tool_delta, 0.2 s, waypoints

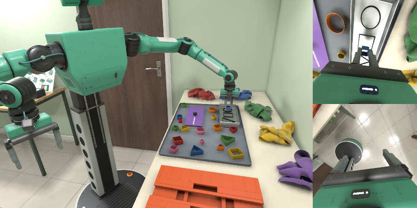R -390 359 499, 0 100 0, -69 0 -73, 110. L 444 563 1194, 0 100 -1, 96 0 -29, 22. Base. Camera 640, -3 39 92, 100 7 0

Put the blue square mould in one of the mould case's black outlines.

R500500500500500500500 L506504503500500498497 B500500500
